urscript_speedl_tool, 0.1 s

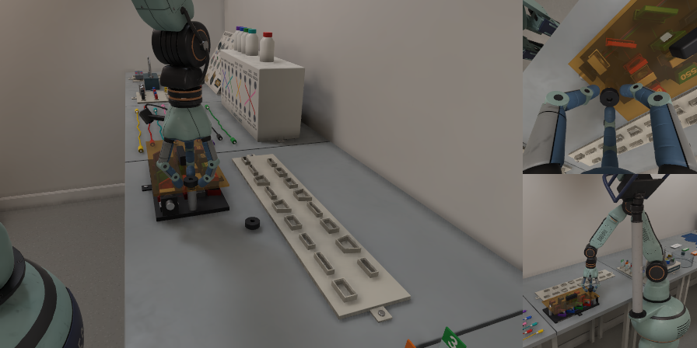R -132 311 622, 0 100 0, 77 0 64, 35, tips 0 -26 146, 22 12 147, -22 13 147. Base. Camera 393, 1 43 90, 100 -3 0

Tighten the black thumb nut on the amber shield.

speedl(in_tool([0.000, 0.000, 0.000, -0.02, -0.01, -2.12]), a=5)
rq_move(192)
set_thumb([0.000, 0.000, 0.000])
set_index([0.000, 0.000, 0.000])
set_middle([0.000, 0.000, 0.000])
set_base([0.000, 0.000, 0.00])
